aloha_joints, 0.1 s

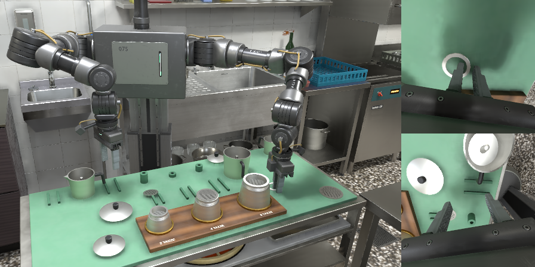R joints 104 9 -112 106 -68 8 57, 470 -71 135, 0 0 -100, -77 -64 0, 65. L joints 96 63 -124 94 -61 0 43, 456 510 26, 0 0 -100, 98 21 0, 19. Torso joints 837. Base. Camera 1535 187 727, -91 4 -41, 3 100 3
[1.672, 1.100, -2.169, 1.648, -1.060, 0.006, 0.753, 0.17, 1.813, 0.155, -1.946, 1.854, -1.183, 0.136, 0.989, 0.59, 0.837, 0.000, 0.000, 0.000]

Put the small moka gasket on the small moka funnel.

[1.672, 1.101, -2.168, 1.648, -1.060, 0.006, 0.752, 0.06, 1.813, 0.155, -1.946, 1.854, -1.183, 0.136, 0.989, 0.59, 0.837, 0.000, 0.000, 0.000]
